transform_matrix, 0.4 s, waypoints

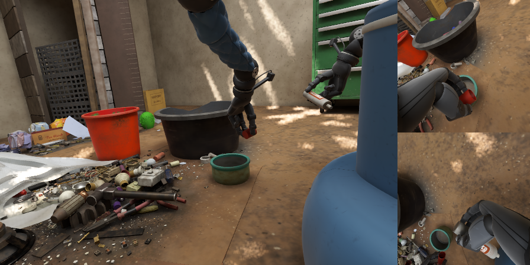R 548 7 298, 10 91 -41, 24 -42 -88, 23, tips 17 29 123, 26 69 124, 6 69 124, -14 43 56. L 516 249 196, -16 -21 -96, -90 -38 23, 25, tips 16 -24 123, 25 -66 124, 6 -65 125, -14 -43 56. Camera -244 457 398, 97 -5 -24, -7 -99 -10
right matrix: 0.966 0.240 0.101 0.548 0.010 -0.419 0.908 0.007 0.260 -0.875 -0.407 0.298; gripper: 0.023; thumb: 0.017 0.029 0.123; index: 0.026 0.069 0.124; middle: 0.006 0.069 0.124; ring: -0.014 0.043 0.056
left matrix: 0.414 -0.896 -0.162 0.516 -0.902 -0.379 -0.207 0.249 0.124 0.232 -0.965 0.196; gripper: 0.025; thumb: 0.016 -0.024 0.123; index: 0.025 -0.066 0.124; middle: 0.006 -0.065 0.125; ring: -0.014 -0.043 0.056

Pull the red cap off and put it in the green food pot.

right matrix: 0.966 0.240 0.100 0.548 0.010 -0.419 0.908 0.006 0.259 -0.876 -0.407 0.298; gripper: 0.009; thumb: 0.019 0.048 0.117; index: 0.025 0.057 0.121; middle: 0.006 0.061 0.121; ring: -0.013 0.043 0.056
left matrix: 0.172 -0.982 -0.078 0.553 -0.983 -0.176 0.058 0.301 -0.071 0.067 -0.995 0.160; gripper: 0.010; thumb: 0.018 -0.045 0.118; index: 0.024 -0.056 0.122; middle: 0.006 -0.054 0.120; ring: -0.013 -0.042 0.057
